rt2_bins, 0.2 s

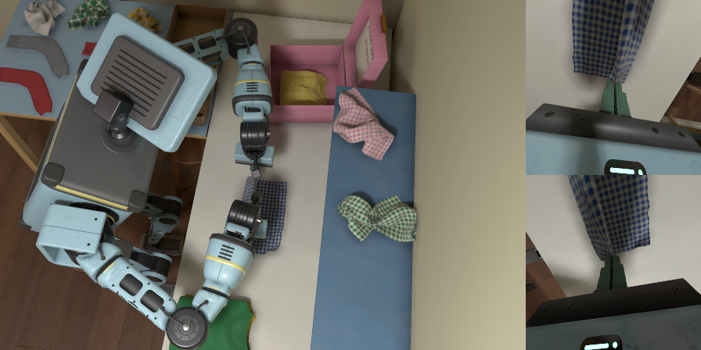R 451 -109 878, 1 7 -100, 100 0 1, 2. L 442 110 871, 2 -6 -100, -100 1 -2, 2. Base. Camera 578 -639 2399, -7 43 -90, 99 13 -1

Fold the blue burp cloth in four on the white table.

0 142 128 122 128 135 128 255 139 128 122 127 134 128 255 128 128 128
